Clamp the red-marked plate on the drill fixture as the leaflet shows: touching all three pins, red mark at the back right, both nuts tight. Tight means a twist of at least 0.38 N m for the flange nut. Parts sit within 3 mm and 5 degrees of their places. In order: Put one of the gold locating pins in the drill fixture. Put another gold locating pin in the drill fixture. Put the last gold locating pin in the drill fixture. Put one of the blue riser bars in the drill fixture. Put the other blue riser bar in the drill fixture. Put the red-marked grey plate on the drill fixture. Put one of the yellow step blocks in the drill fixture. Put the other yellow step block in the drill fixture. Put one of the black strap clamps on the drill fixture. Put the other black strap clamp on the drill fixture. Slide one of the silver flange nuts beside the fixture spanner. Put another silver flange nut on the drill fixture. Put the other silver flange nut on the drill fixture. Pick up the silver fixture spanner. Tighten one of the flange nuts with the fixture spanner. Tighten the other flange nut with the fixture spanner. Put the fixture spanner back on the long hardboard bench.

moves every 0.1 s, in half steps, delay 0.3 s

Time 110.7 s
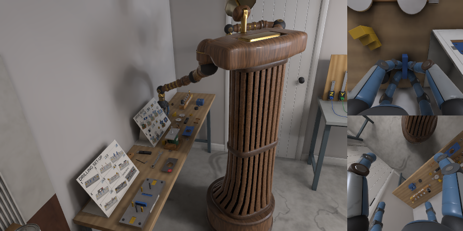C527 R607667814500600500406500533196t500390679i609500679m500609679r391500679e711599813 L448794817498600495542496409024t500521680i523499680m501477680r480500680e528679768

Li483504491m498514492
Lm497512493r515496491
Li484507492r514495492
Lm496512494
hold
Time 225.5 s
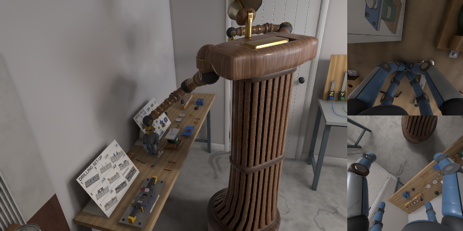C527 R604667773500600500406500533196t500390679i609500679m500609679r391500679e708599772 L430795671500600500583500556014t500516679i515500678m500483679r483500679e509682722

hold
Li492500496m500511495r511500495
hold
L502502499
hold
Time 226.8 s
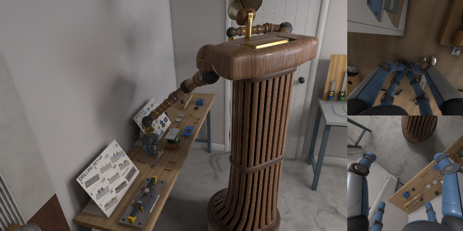C527 R604667773500600500406500533196t500390679i609500679m500609679r391500679e708599772 L430795671500600500582500557016t500517680i516500679m500481680r482500680e509682722

Lt500509500i508500500m500491500r491500500
Lt500511499i509500500m500489499r489500499
Lt500510499m500490499r489500499
Lt500507499m500496500r496500500
L499490498t500502500
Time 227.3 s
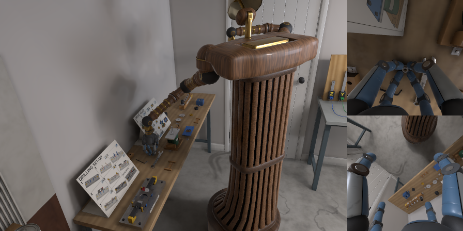C527 R604667773500600500406500533196t500390679i609500679m500609679r391500679e708599772 L430795671500600500582500557026t500522679i521499678m500477679r478500679e509681722

L499462498t500497500i496500499m500504499r505500499
L504434500500498500500t500492498i491501496m500509496r509500496
L518416504t500501500i501501500m501500500r500501500
L531408509500496500500t500501501m500497501r498500501e529444534
L551414516500494500500t500500501i501500500m500500501r500500501e544440538
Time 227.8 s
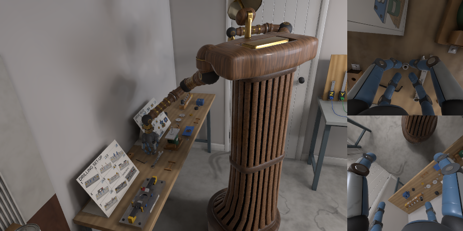C527 R604667773500600500406501533196t500390679i609500679m500609679r391500679e708599772 L430787671500600500582500557034t500527678i522500677m500474677r475500677e510677724

L567426521499494498500t500498501i503500501m500501501r499500501e562442538
L575432524499494498500t500499499i498500499m500502499r502500499
L578436525501492497500t500500501i502500502m500499501r499500501
L581438526501492497500i502500501m500500501
L578438525499492498500
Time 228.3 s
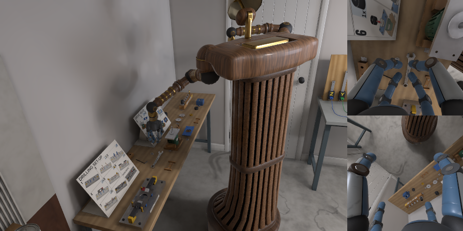C527 R604667773501600500406501533196t500390679i609500679m500609679r391500679e708599772 L443767675499600500580501561033t500527679i524500678m500474678r475500678e520665732

L578438525498492496500t500499500e585434517
L579440527500492496500e585430512
L582448532501492497500e594436503
L584464540499492498500e603440494
L582488550499492498500e603452485
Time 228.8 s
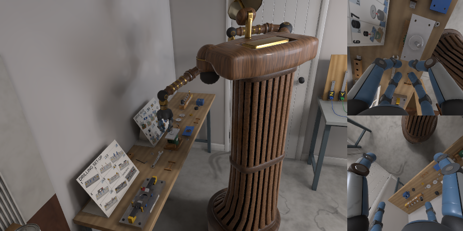C527 R605667774500600500406501533196t500390679i609500679m500609679r391500679e708599772 L467747684499600500574500567033t500526679i526500679m500474679r474500679e549645739

L577512557499490498500e600466480
L570534561499492498500e587480477
L564546564502492499500e569486478
L559554562502492499500
L554562556500494500500
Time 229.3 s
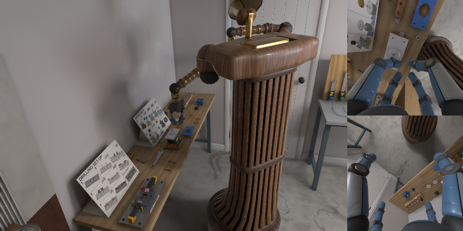C527 R605667773500600500406500533196t500390679i609500679m500609679r391500679e708599773 L487745697499600500569501573032t500526679i526500679m500474679r474500679e572635737

L542574541500496500500
L529584526502498499500
L512580510
L502564499
L498532496
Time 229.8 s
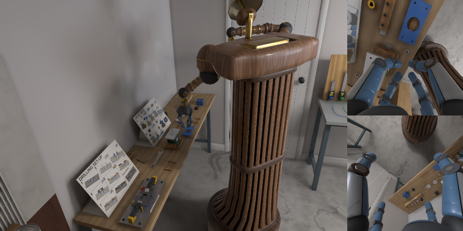C527 R605667774500600500406500533196t500390679i609500679m500609679r391500679e708599773 L502766713500600499564501577032t500526679i526500679m500474679r474500679e588640731

L498506496
hold
hold
hold
hold
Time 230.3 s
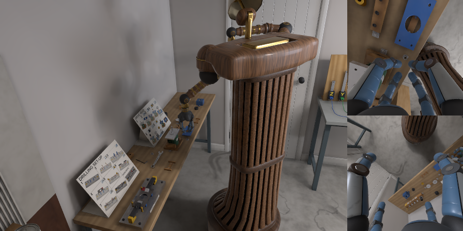C527 R604667773500600500406500533196t500390679i609500679m500609679r391500679e708599773 L502774713500600500564500577032t500526679i526500679m500474679r474500679e587646730

L496500497
hold
L498498496
hold
hold
L501522497500496500500
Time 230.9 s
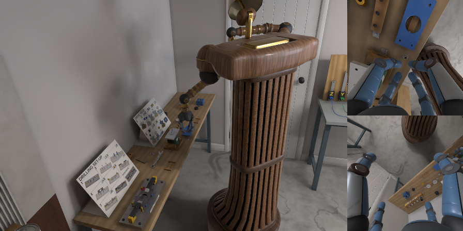C527 R604667774500600500406500533196t500390679i609500679m500609679r391500679e708599773 L502774713500600500564500577032t500526679i526500679m500474679r474500679e587646730

L501546497500494500500e483524502
L502562499500496500500
L502566499500496500500
L501558497e503554485
L501542497e518560475
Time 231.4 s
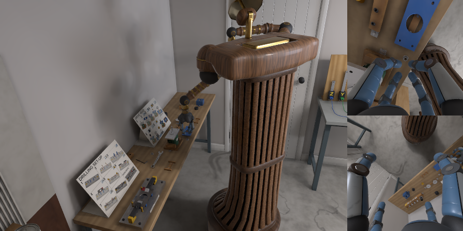C527 R605667773500600500406500533196t500390679i609500679m500609679r391500679e708599773 L502779713500600500562500578032t500526679i526500679m500474679r474500679e585649730

L501530497e512546480
L501524497e500526491
L499518498
L498512496
Lt500501500
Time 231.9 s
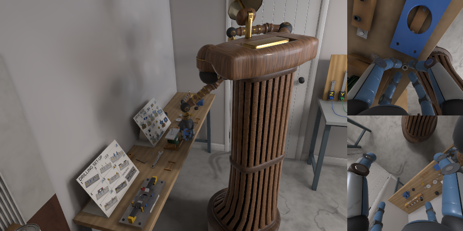C527 R605667773500600500406500533196t500390679i609500679m500609679r391500679e708599773 L503794714500600500561500579032t500526679i526500679m500474679r474500679e586664726

L498510496500498500500m500499500
hold
hold
Lt500498500i498499500m500502500r502500500
Lt500496500i496500500m500504500r504500500
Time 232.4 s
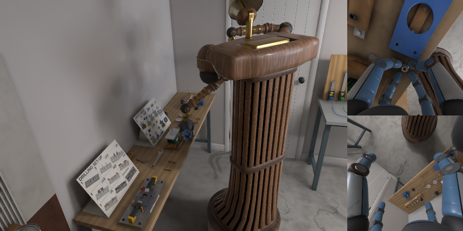C527 R605667773500600500406500533196t500390679i609500679m500609679r391500679e708599773 L503795714500600500560500580032t500526678i526501678m500475678r474500679e586664726

hold
Lt500496500i496500500m500504500r504500500
Lt500496501i496500501m500504501r504500501
Li496500501m500504501r504500501
L498510496t500496500i496500500m500504500r504500500
Lt500495500i495500500m500505500r505500500
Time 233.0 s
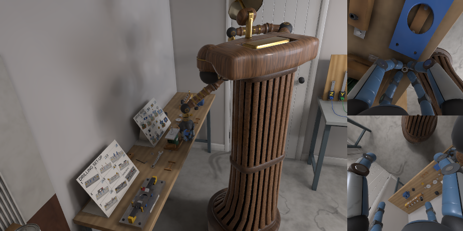C527 R605667773500600500406500533196t500390679i609500679m500609679r391500679e708599773 L503795714500600500560500580022t500521678i521500678m500479678r479500678e586664726

Lt500495500i495500500m500505500r505500500
Lt500499500i499500500m500501500r501500500
Lt500497498i495500497m500505497r505500497
Lt500494496i491500494m500509494r509500494
hold
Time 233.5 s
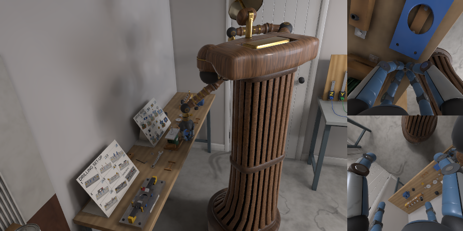C527 R605667773500600500406500533196t500390679i609500679m500609679r391500679e708599773 L503795714500600500560500580014t500517680i518500680m500483680r482500680e586664726

Lt500495497i492500496m500508496
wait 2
L498504496
L500498496500504500500
L503498492500516500500
L506498490500528500500r507501496
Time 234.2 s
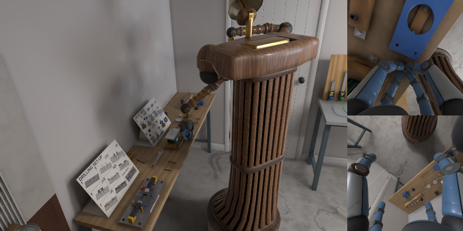C527 R605667773500600500406500533196t500390679i609500679m500609679r391500679e708599773 L503795714500600500560500580013t500516678i517500678m500484678r483500678e586664726

L508498489500534500500
L506500490500534500500
L506500490500534500500
L505500493500534500500
L503500494500534500500
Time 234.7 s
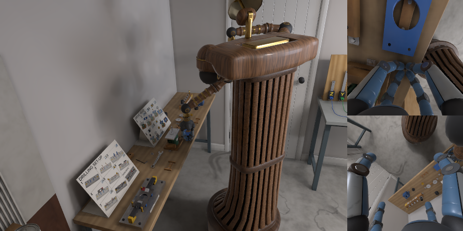C527 R604667773500600500406500533196t500390679i609500679m500609679r391500679e708599773 L504795712500600500576500564013t500516678i517500678m500484678r483500678e590668723

L503500494502532499500
L502500495502520499500
hold
hold
Lt500496498i494499497m501506497r506501497
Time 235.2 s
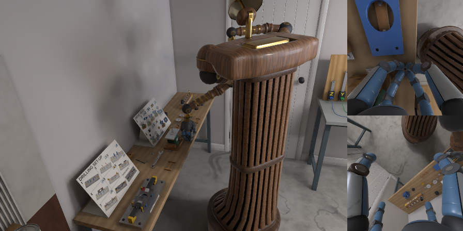C527 R604667774500600500406500533196t500390679i609500679m500609679r391500679e708599773 L506795711500600500593500537013t500516678i517500678m500484678r483500678e597675715

L501500497t500499499i498500499m500502499r502500499
Lt500501500i501500500m500499500r499500500
Lt500501500i501500500m500499500r499500500
Lt500502500i502500500m500498500r498500500
Lt500502500i502500500m500497500r498500500
Lt500506500i506500500m500493500r494500500
Lt500507500i507500500m500493500r494500500
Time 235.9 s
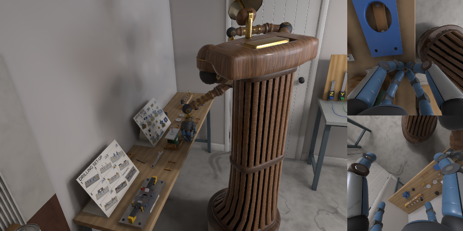C527 R604667774500600500406500533196t500390679i609500679m500609679r391500679e708599773 L506795711500600500593500537016t500518679i518500679m500483679r482500678e597675715

Lm500494500r495500500
hold
L501492497r498500500
L506478495
L521472489
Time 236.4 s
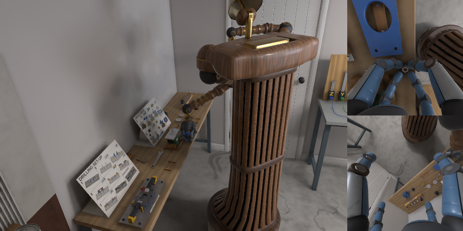C527 R604667774500600500406500533196t500390679i609500679m500609679r391500679e708599773 L506795711500600500593500537031t500526679i525500679m500475678r475500678e597675715

L544480481
L557490475
L553496477
L538500482
L518500491
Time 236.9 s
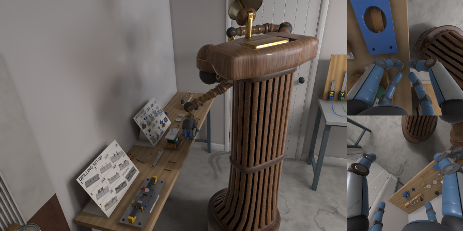C527 R604667774500600500406500533196t500390679i609500679m500609679r391500679e708599773 L511791709500600500593500537032t500526679i526500679m500474679r474500678e603671714

hold
hold
hold
Lt500502501i504500502m500497501r497500502
Lt500519506i517500506m500481506r478500508
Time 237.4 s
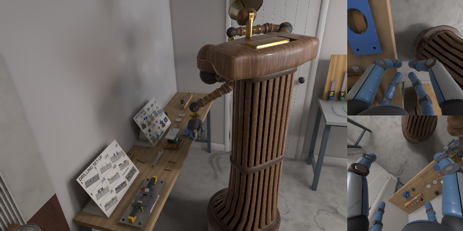C527 R604667774500600500406500533196t500390679i609500679m500609679r391500679e707599773 L520790706500600500593500537032t500526679i526500679m500474679r474500678e610668710

Lt500546509i563500507m500452508r434500506
Lt500561504i602500487m500438504r397500486
Lt500560495i598500472m500439496r405500472
Lt500540492m500457492
Lt500521493i525499483r476500483
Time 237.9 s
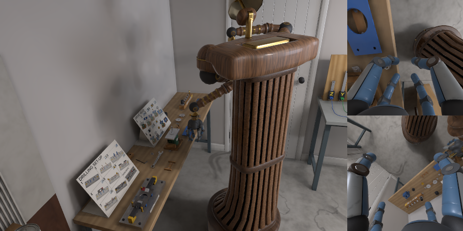C527 R605667773500600500406500533196t500390679i609500679m500609679r391500679e708599773 L520790706500600500593500537094t500558687i563500688m500444686r434500688e610668710

Lt500509497i509499493r491500493
Lt500503499i504500497
hold
Lt500499500
L499498498t500493500m500503500
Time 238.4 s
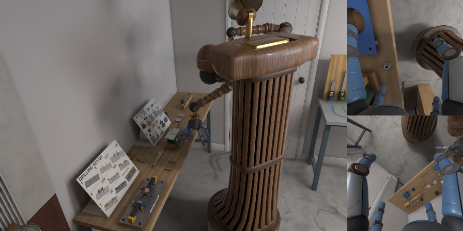C527 R604667774500600500406500533196t500390679i609500679m500609679r391500679e708599773 L520790706500600500593500537195t500610679i644500659m500391679r354500658e610668710

L497492499500498500500t500487500m500509500
L496486500t500488500m500511500
L495484498500498500500t500491500m500510499
L495484498t500494500m500510499
L495484498500498500500t500496500m500510500
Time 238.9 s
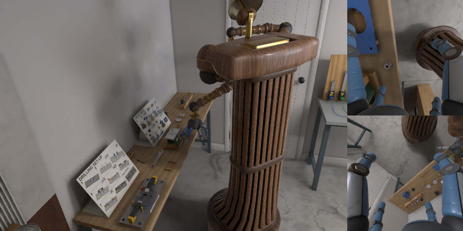C527 R604667774500600500406500533196t500390679i609500679m500609679r391500679e708599773 L520789706500600500593500538180t500598679i646500657m500399680r355500659e610667710

L495484498500496500500t500495500m500511500
L490484503500494500500t500494500m500512500
L486486503500494500500t500493500m500511500
L481488503500492500500t500492500m500512500
L478490505500490500500t500492500m500512500
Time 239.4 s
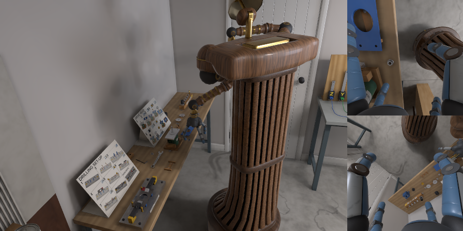C527 R604667774500600500406500533196t500390679i609500679m500609679r391500679e708599773 L518785706500600500591500540157t500590679i646500657m500413679r355500659e609665712

L479488507500488500500t500493500m500512500
L480488506500490500500t500493500m500512500
L479488504500490500500t500492500m500512500
L482490505500490500500t500492500m500512500
L484492504500492500500t500491500m500512500
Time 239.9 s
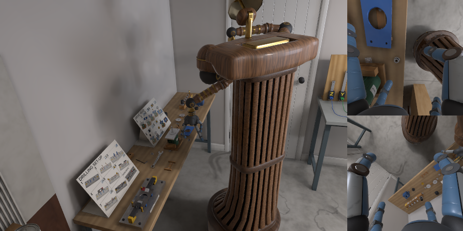C527 R604667774500600500406500533196t500390679i609500679m500609679r391500679e708599773 L512781709500600500587500549125t500578679i646500657m500433679r355500659e604662717

L486494503500494500500t500489500m500512500
L485494501502492499500t500488499m500513497
L485494501502492499500t500488500m500513493
L486494503500494500500t500488500m500511489
L488494502500494500500t500488500m500511487
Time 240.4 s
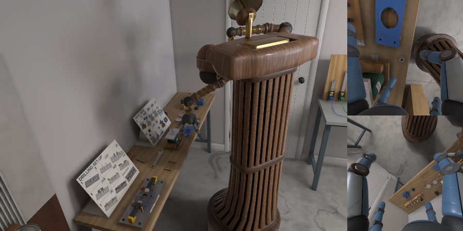C527 R604667774500600500406500533196t500390679i609500679m500609679r391500679e708599773 L508779710500600500583500556092t500562679i646500657m500451679r355500659e599660721

Lt500488495m500511490
Lt500488490m500511495
Lt500489488m500504498
Lt500488489m500504500
Lt500489493
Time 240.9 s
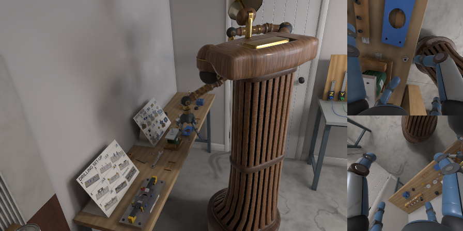C527 R604667774500600500406500533196t500390679i609500679m500609679r391500679e708599773 L506778711500600500580500560053t500543674i646500657m500469663r355500659e596659722

Lt500492497
Lt500497500m500501499
Lt500505503i497500503m500505498r501500500
Lt500504501i493500506m500507496r505500504
Lt500501499i500499500m500500501r498500498
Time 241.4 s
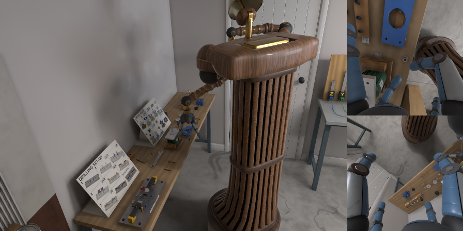C527 R604667774500600500406500533196t500390679i609500679m500609679r391500679e708599773 L506778711500600500580500560035t500528663i646500657m500473663r355500659e596659722

Lt500496497i502500498m500497501
L499506498500502500500t500495498m500496502r495500496
L501514497500504500500r495500496
L500520496500506500500t500498500i501500499r496500496
L500524496500506500500r497500497
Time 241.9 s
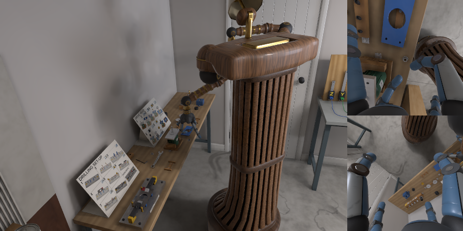C527 R604667774500600500406500533196t500390679i609500679m500609679r391500679e708599773 L506779711500600500581500559034t500529663i645500658m500475662r358500661e596659722

L501528497500508500500r497500497
L499534498501508502500r495500496
L498540496501508502500
L500542496502508499500r497500497
L501538497502506499500
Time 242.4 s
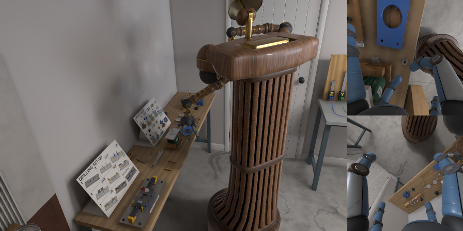C527 R604667774500600500406500533196t500390679i609500679m500609679r391500679e708599773 L506786711500600500584500554033t500527663i646500657m500474663r356500660e596666720

L501530497500504500500
L501526497
L499522498
L498518496
L498514496
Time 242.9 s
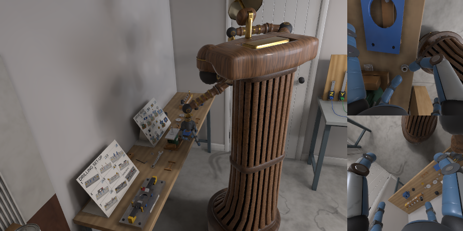C527 R604667774500600500406500533196t500390679i609500679m500609679r391500679e708599773 L506795711500600500587500549033t500527663i646500657m500474663r354500657e595672718

L499510498
hold
hold
L499502498
hold
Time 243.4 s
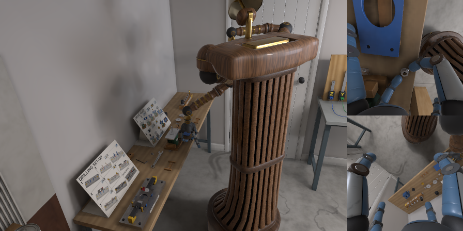C527 R604667774500600500406500533196t500390679i609500679m500609679r391500679e708599773 L506800711500600500587500550032t500526662i646500657m500474662r354500657e594675717

Lt500500501
Lt500496501m500504501
hold
L498500496t500496500m500505500
Lt500495500m500505500
L501500497t500495500m500505500
L501500497t500496500m500505500
Lt500495500m500505500
Lt500499499m500501499r501500501
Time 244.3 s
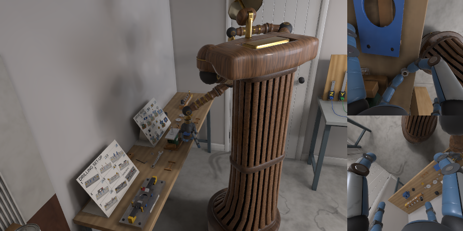C527 R604667774500600500406500533196t500390679i609500679m500609679r391500679e708599773 L506800711500600500587500550020t500520662i646500657m500480663r354500657e594675717

Lt500497498i496500503m500504497r504500504
Lt500497497i492500506m500505496r507500506
Li492500506r507500506
Li492500506r508500506
Li493500505r508500506
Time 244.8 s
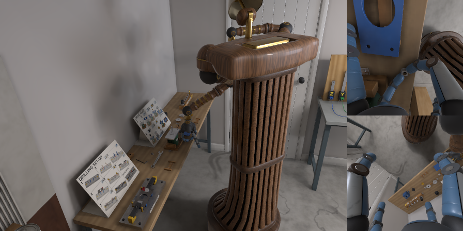C527 R605667774500600500406500533196t500390679i609500679m500609679r391500679e708599773 L506800711500600500587500550016t500518663i644500659m500482663r355500659e594675717

Li492500505r508500506
Li492500505r508500505
L501496497i493500505r507500505
L501484497
L499468498i494500504r505500503
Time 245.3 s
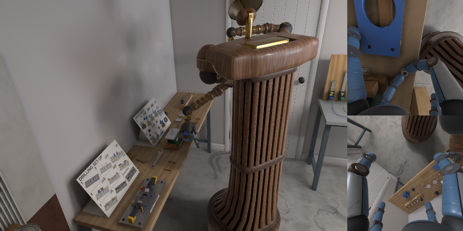C527 R604667774500600500406500533196t500390679i609500679m500609679r391500679e708599773 L506800711500600500587500550016t500518663i636500665m499482663r367500668e595675717

L498446496i494500504r501500500
L495428491i494500504
L487416480i494500504r501500500
L477412465i494500504r504500502
L465420446
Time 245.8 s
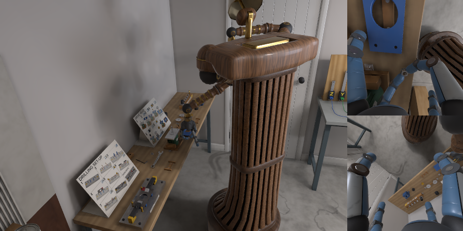C527 R604667774500600500406500533196t500390679i609500679m500609679r391500679e708599773 L506790711500600500587500550016t500518663i628500670m499482663r375500673e597668718

L456432433
L450442425
L448444421
L448444421500498500500
L451446422
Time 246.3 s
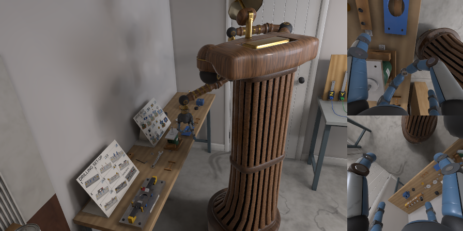C527 R604667773500600500406500533196t500390679i609500679m500609679r391500679e708599773 L498769698500600500587500549016t500518663i621500675m499482663r377500674e591665723

L451446422
L448446421
L448446421
L448446421e392522513
L450446420499498498500
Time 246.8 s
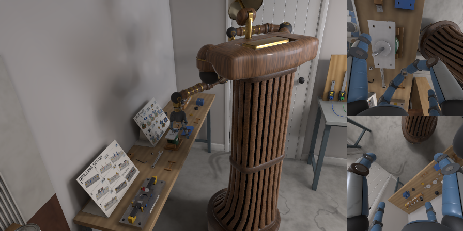C527 R604667774500600500406500533196t500390679i609500679m500609679r391500679e708599773 L486755679499600500587500550016t500518663i621500675m499482663r378500674e576671727

L450446420
L449448418
L450456416
L449472409500498500500
L451492406e373512469
